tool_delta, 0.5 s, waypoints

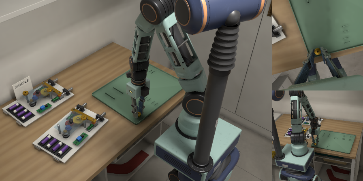R 11 1026 1072, 0 100 0, 68 0 73, 26. Base. Camera 1068, 0 64 77, 100 0 0

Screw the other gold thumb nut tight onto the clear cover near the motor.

R538435448500500416492 B500500500
